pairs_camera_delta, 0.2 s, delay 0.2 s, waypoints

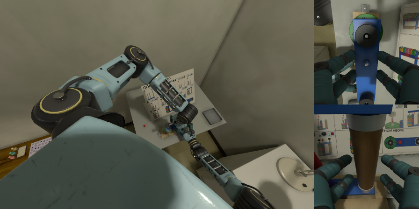R 178 140 757, -34 -68 65, 94 -30 18, 45, tips 19 -31 131, 19 30 131, -19 31 131, -19 -31 131. L 118 125 656, -7 39 92, -37 -86 34, 29, tips 18 22 130, 19 -23 130, -19 -23 131, -19 22 130. Base. Head 39 58. Camera 786, 0 -53 -85

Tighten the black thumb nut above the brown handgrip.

R: position x=+0 y=+0 z=-2 rotation rx=+2.9 ry=-0.9 rz=+0.5 grip=-1 thumb thumb_x=+0 thumb_y=+1 thumb_z=-1 index index_x=+0 index_y=+1 index_z=+0 middle middle_x=+0 middle_y=+0 middle_z=-1 ring ring_x=+0 ring_y=+0 ring_z=-1 | L: position x=+0 y=+0 z=-1 rotation rx=+0.1 ry=+0.0 rz=+0.3 grip=-15 thumb thumb_x=+0 thumb_y=-27 thumb_z=-13 index index_x=+0 index_y=+42 index_z=-26 middle middle_x=+0 middle_y=+42 middle_z=-26 ring ring_x=+0 ring_y=-42 ring_z=-25 | base forward=+0 left=+0 turn_left=+0.0 | head pan=-0.1 tilt=+0.0
